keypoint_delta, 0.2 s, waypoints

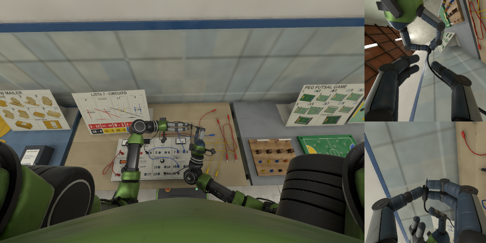R 97 657 313, 16 7 98, -12 99 -5, 4, tips 0 -11 128, 12 11 130, -12 11 131. L 17 643 317, 99 -9 -4, 10 80 59, 23, tips 0 20 146, 12 -20 147, -12 -19 146. Base. Head 0 62. Camera 905, 0 88 47, 100 0 0

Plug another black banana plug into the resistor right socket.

R500500500500505500501496500t500504498i500496498m500496498 L517490518501511486497515468t500501499i500500500m500501500 B500500500
